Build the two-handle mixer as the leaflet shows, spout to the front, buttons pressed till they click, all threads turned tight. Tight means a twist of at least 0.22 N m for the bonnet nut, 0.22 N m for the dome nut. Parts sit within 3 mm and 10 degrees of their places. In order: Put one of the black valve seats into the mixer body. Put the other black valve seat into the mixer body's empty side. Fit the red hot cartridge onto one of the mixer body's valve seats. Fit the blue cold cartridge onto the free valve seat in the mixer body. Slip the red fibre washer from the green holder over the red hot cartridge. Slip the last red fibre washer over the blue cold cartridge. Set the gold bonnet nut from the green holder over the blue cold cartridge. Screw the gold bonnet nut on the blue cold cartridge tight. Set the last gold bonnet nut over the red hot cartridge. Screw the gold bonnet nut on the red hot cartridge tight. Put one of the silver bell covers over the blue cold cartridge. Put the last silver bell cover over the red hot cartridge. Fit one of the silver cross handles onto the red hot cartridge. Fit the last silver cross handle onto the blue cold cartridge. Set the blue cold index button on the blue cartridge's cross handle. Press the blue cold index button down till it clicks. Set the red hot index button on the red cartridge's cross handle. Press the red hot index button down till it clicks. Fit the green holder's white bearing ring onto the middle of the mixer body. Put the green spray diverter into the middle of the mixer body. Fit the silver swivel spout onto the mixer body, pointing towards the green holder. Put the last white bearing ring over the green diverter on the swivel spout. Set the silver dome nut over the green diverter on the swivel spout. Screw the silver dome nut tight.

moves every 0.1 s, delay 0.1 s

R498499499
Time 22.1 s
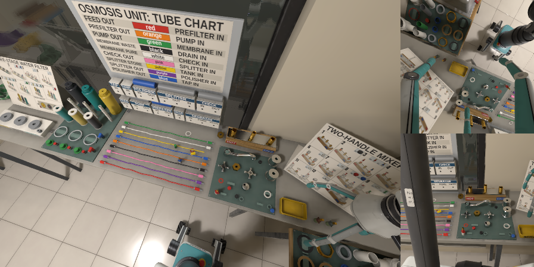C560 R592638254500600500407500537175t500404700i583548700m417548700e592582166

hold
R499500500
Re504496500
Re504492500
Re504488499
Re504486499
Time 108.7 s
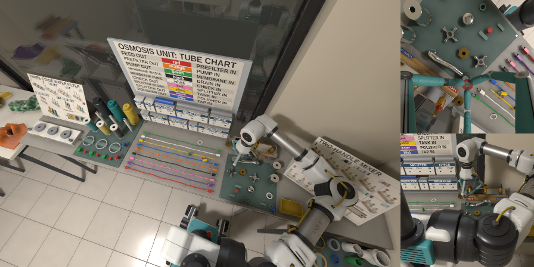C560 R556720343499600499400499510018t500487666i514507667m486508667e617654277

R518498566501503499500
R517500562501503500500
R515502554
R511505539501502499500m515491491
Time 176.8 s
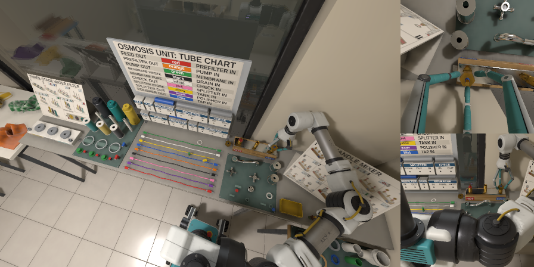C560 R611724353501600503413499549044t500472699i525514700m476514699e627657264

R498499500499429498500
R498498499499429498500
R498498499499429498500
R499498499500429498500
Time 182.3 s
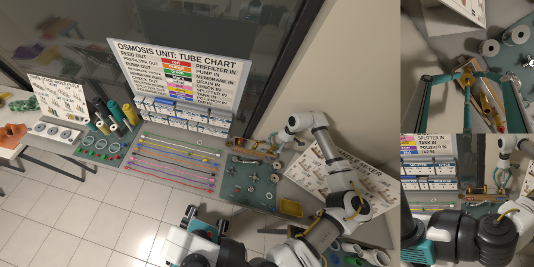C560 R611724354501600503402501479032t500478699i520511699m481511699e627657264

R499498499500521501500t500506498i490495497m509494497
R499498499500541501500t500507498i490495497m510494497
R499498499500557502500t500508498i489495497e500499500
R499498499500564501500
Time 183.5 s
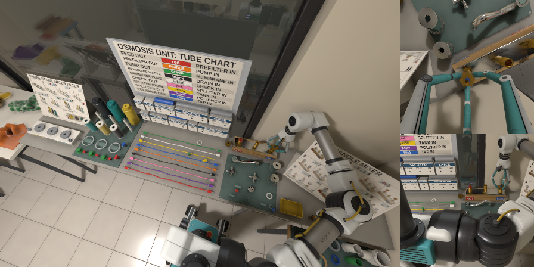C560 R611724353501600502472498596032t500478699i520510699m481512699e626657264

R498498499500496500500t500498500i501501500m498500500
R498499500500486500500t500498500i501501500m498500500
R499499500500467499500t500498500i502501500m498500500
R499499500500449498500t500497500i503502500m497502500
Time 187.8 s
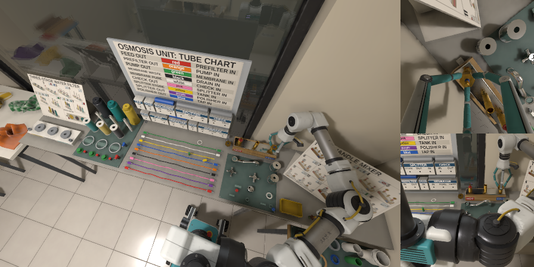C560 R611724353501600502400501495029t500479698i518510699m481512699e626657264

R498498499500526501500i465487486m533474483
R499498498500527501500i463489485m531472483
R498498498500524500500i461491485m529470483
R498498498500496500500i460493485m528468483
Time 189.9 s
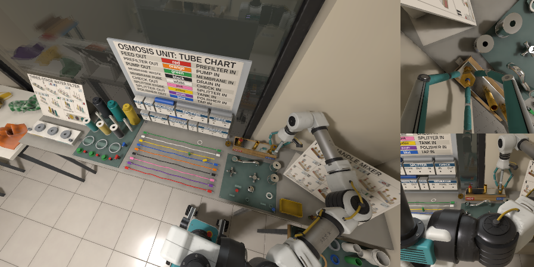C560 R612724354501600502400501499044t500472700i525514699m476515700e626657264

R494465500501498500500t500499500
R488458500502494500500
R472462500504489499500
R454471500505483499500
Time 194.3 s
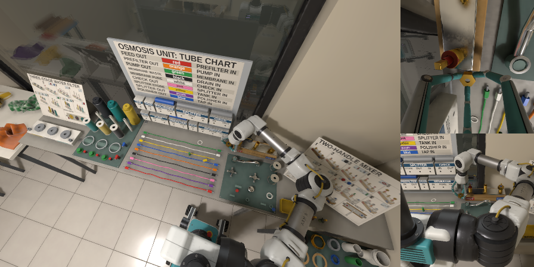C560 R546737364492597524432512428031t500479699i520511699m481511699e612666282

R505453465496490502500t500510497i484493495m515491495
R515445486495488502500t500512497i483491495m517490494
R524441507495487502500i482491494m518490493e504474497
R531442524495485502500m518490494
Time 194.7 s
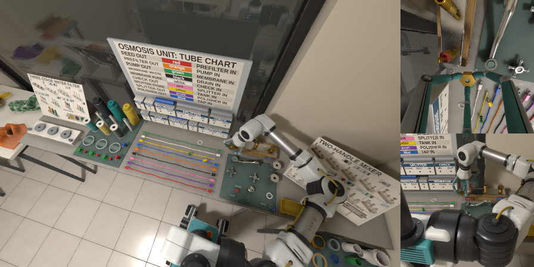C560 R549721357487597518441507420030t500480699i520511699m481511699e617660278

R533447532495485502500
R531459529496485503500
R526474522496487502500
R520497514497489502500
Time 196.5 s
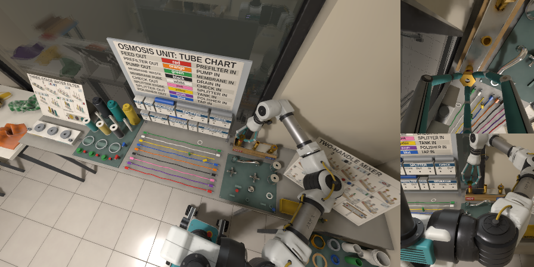C560 R563716368484598507464500407030t500480699i520511699m482511699e612657282

R498503499
R499503499
R499504499
R499504499
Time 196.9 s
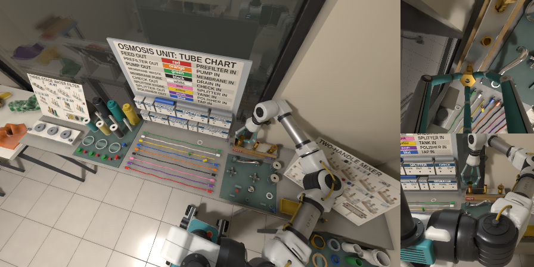C560 R563718368486599507463502407030t500480699i520511699m482511699e612657282

R499505499
R499506499
R499506499
R498506500
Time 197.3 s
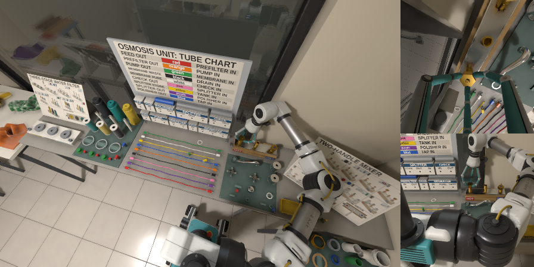C560 R563720367486599507463502407030t500480699i520511699m482511699e612658282

R498506500
R498505500
R499504499i481492494
R499503499
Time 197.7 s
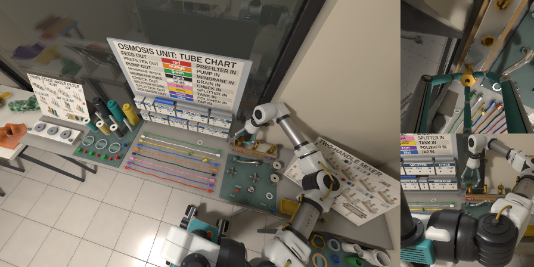C560 R563722368486599508463502407030t500480699i519511699m482511699e612659282

R499503499
R499499500
R499498499
hold
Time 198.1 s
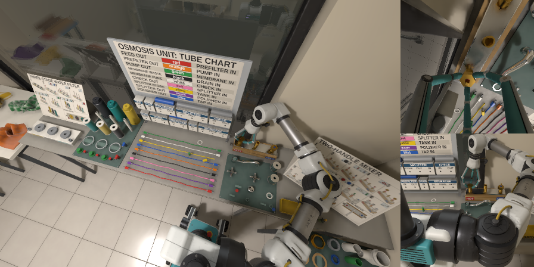C560 R563722368486599507463502407030t500480699i519511699m481511699e612659282

hold
hold
hold
Ri482490494
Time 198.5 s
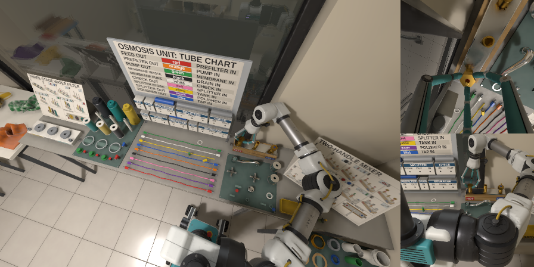C560 R563722368486599507463502407030t500480699i519511699m481511699e612659282

hold
hold
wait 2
R498499499500503500500
R498500499500510500500
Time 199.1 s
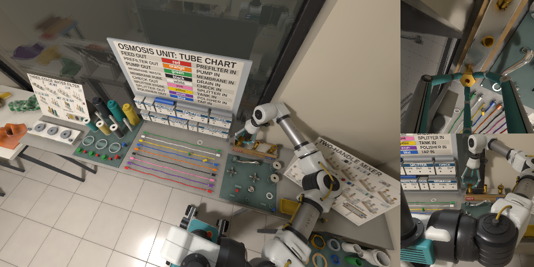C560 R563722368486599508462502408030t500480699i519511699m481511699e612659282

R498501499500517500500
R498501498500521500500
R498501498500523500500
R498501498499523500500
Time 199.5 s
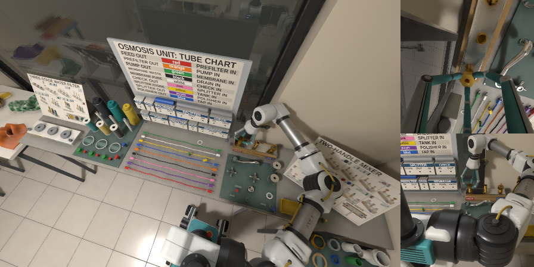C560 R563722368488599511442501419030t500480699i519511699m482511699e613659281

R498501499499523500500
R498501499499523500500
R498501499500523500500
R498501499500524500500
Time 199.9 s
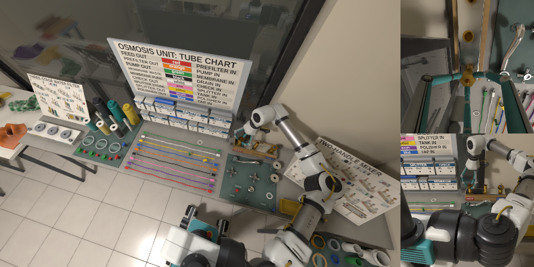C560 R563723367490599512425500434030t500480699i519511699m481511699e614659281

R498499498500523500500
R498500498500523500500
R498501498500523500500
R498501498500523500500
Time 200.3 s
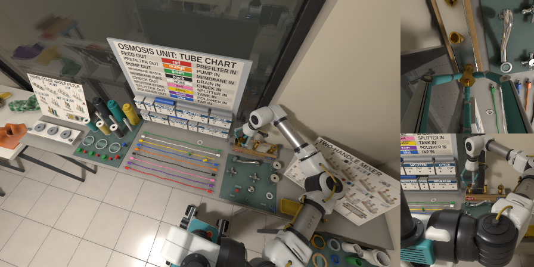C560 R563723367493599514410500455030t500480699i519511699m481511699e614658280

R498502498500523500500
R498502498499523500500
R498502498499520500500
R499502499499513500500i483491494m519491494
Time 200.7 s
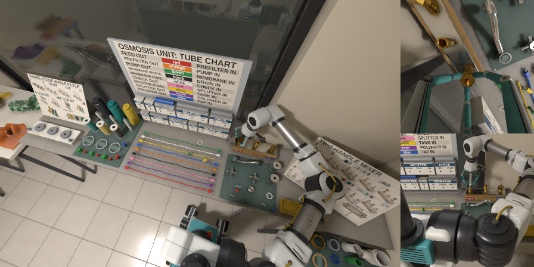C560 R563723367497599515402500482030t500480699i519511699m481511699e614658281

hold
R499501499500502500500
hold
hold
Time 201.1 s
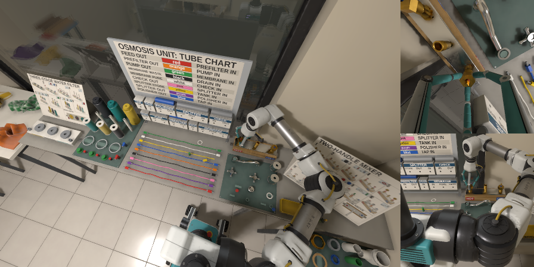C560 R563723367497599516401500485030t500480699i519511699m481511699e614658281

R499499499
hold
hold
hold
R499499499
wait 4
R499500499500501500500t500506498i491495497m509495497
R499502499t500499500i500500501m500500501
R499501499497499499500i501500500m499500500
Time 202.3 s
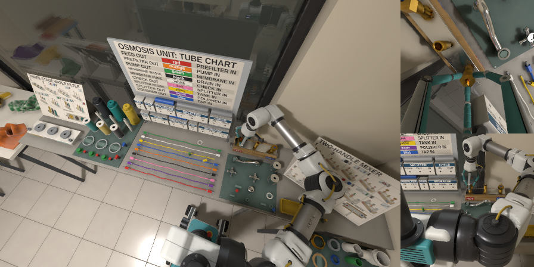C560 R563723367497599516401500485031t500479699i520511699m481512699e614658281

R498499500494496499500t500498500i501501500m499501500
R497497502492493498500t500498500i502501499m499501499
R497495503492489498500t500497500i503502500m499501500
R497496502495472497500t500495500i504502500m496502499
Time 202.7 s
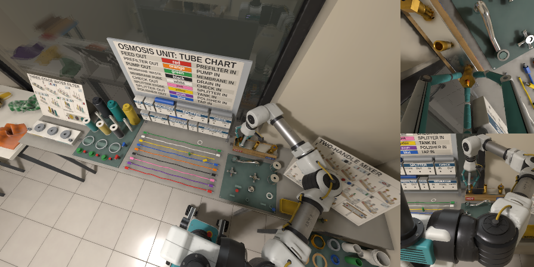C560 R563723367498600508402500479037t500476699i522512699m478513700e610657285

R498497500498453496500m496502500
R499499499500438496500t500497501m497501500
R499499499501432496500m499500500
R499499499501430496500t500499500
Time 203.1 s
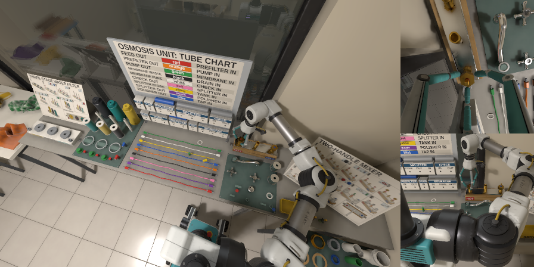C560 R563723367498600505423502436044t500472699i525514699m475515700e608657286

R498499500501430496500
R499499499501429496500
R499498499501429496500
R499498499501429496500
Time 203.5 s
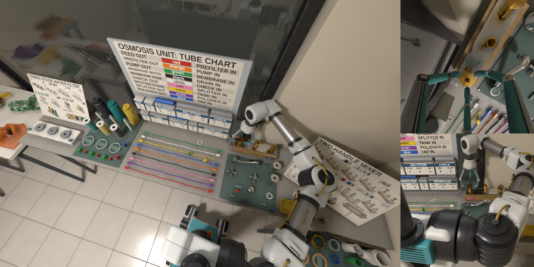C560 R563723367499600505502505400045t500471699i525514699m475515699e608656286

R499498499501432497500t500502500i498499500m502499500
R498499500501450498500t500507500i493497500m507496500
R499499500501471499500t500501500i499500500m502499500
Rt500505499i493496498m508496498
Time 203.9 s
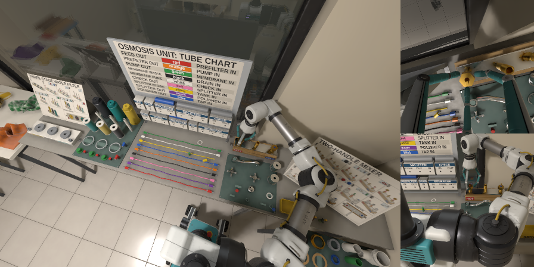C560 R563723367498600505557505418036t500476699i521512699m479512699e608656286

R499499499500501500500t500503500i498499500m502499500
R498499499500522501500i497498501m503498501
R498499499499544502500t500499500i500500501m501499500
R499499499499560503500t500504498i492496497m508495497
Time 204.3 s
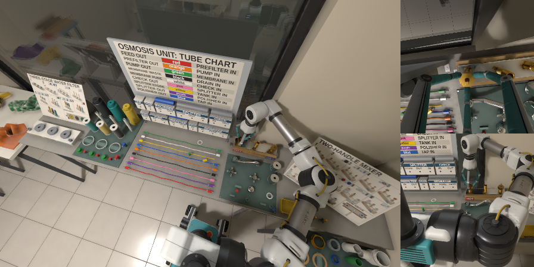C560 R563723367498600505551505414033t500477699i520511700m480512700e608657286

R499499499499567503500t500510497i484492494m514491494
R499499500499569503500t500513497i482492494m516490494
R499498500499570503500t500510498i486494496m513491496
R499498499499571503500
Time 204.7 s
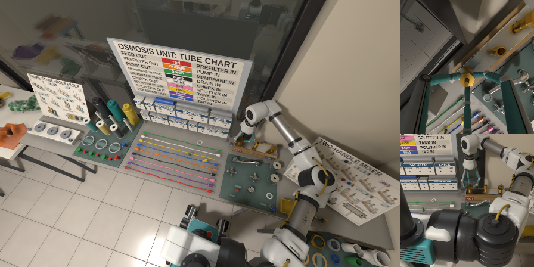C560 R563723367498600505471504404031t500478698i519511699m481512699e608657286

R499498499499571503500m513491495e500499500
R498498499499570504500t500508498
R498498499499570504500
R499498499499570504500
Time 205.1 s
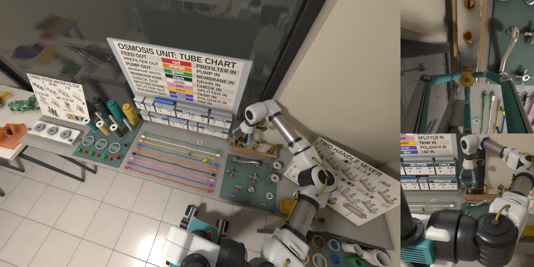C560 R563723367499600505417502444031t500478699i519511699m481511699e608657286

R499498499499570504500
R499498500499570504500
R499498500499570504500
R499498500499571503500
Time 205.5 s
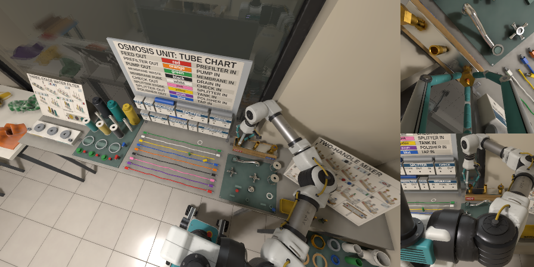C560 R563723367498600505402497519031t500478698i519511699m481512699e608657286

R498498499499567503500
R498498499500549502500i485493495
R499498499500527502500
hold
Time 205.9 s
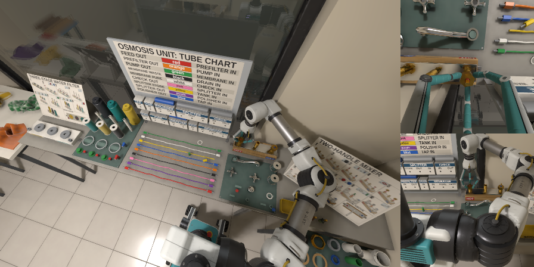C560 R563723367499600505436496576031t500478698i519511699m481512699e608657286

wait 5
R499497499
hold
hold
R499497499500502500500t500504499i492497498m507495498
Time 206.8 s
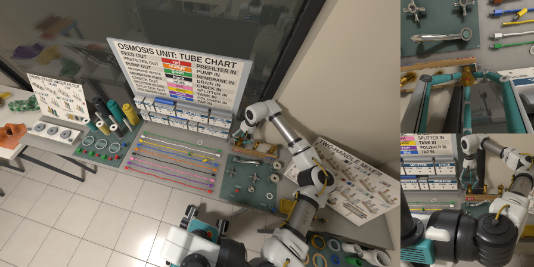C560 R563723367498600505439495579031t500478698i519511699m481512699e608658286

R499497499500501500500t500499500i500500501m501500500
R499497500501495500500i501500500m499500500
R499498500501485499500t500498500i501501500m498500500
R499499499501467498500t500498500i501501499m498501500
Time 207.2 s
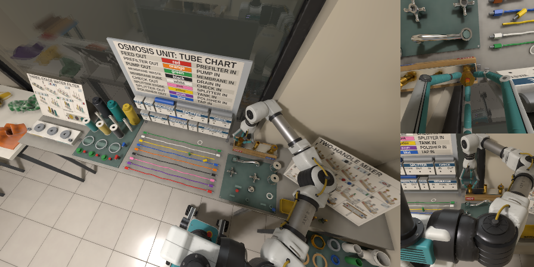C560 R563722367498600505433495574035t500476699i521512700m480512700e608657286

R498500499501449497500t500497500i502501500m498502500
R498500499501437497500i502501500m497502500
R498499499501431496500t500498500i503501500m497501500
R499499499501429496500t500498501i502501500
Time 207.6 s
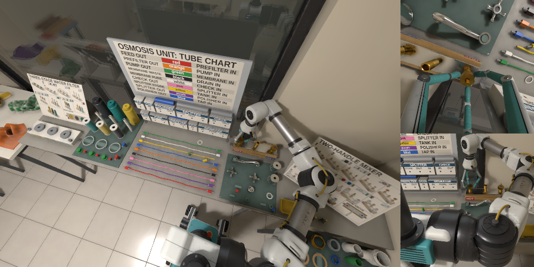C560 R563723367498600505403497525041t500474699i523513700m477514700e608657286

R499499500501428496500t500498501i502501500m498500500
R499499500501428496500
R499499500501429496500t500499500
R498499499501429496500
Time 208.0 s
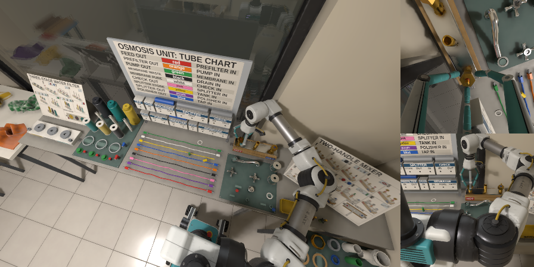C560 R563723367498600505415501448044t500472700i525514700m475514700e608657286

R498499499501429496500
R498499499501428496500
R499499499501428496500
R499498499501428497500
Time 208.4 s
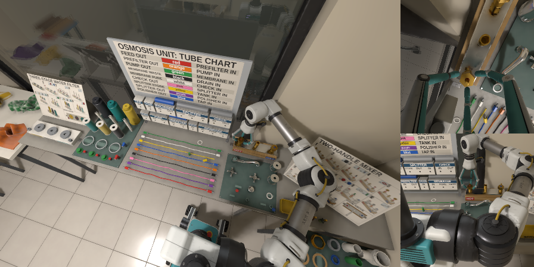C560 R563723367499600505488505401045t500471699i525514700m475514700e608657286

R499498499501428497500e501497499
R499499499501429497500
R499499499502432496500t500503500i497499500m503499500
R499499499501450497500t500508500i493496500m508496500
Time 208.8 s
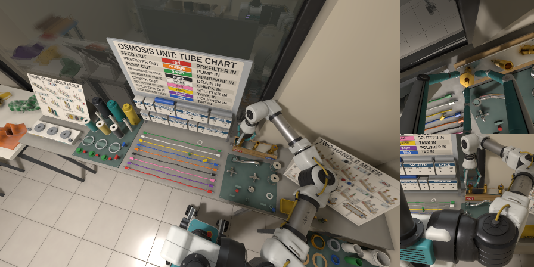C560 R563723367498600505554505416044t500472699i525514700m475514700e608656286

R499498500501470498500t500502499i497498499m503498499
R499498500500488500500t500506498i491495497m509495497
R498499500500501500500t500500501i497498500m501500500
R498499499500523501500t500498501i501501501m499500501
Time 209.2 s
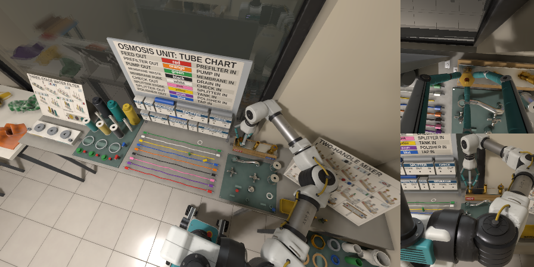C560 R563723367498600505572505431033t500476699i519511699m480512699e608656286

R498498499500544502500t500503499i495497499m506496498
R498499499499560503500t500509497i488493496m513492496
R499499499499567504500t500512496i484491494m516490494
R499498500499569504500t500507498i488495496m511493496
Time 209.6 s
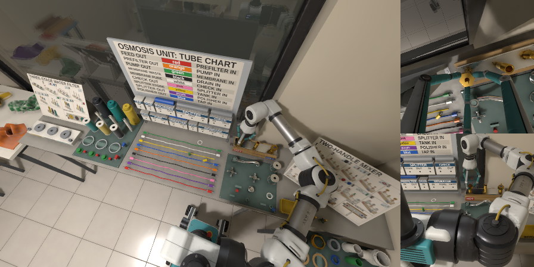C560 R563723367498600505517505402031t500478698i519510699m481511699e608656286

R499498500499570503500m510493497
R499498499499570503500i489495497
R499498499499570503500
R499498499499570504500
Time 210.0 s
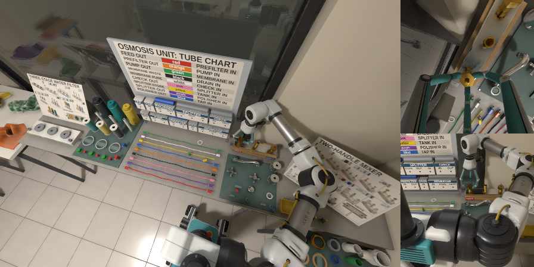C560 R563723367499600505443503418032t500478698i519510699m481512699e608657286

R499498500499571504500
R499498500499571504500
R499498500499571503500
R499498500499570503500i488494496m512492495e499499501
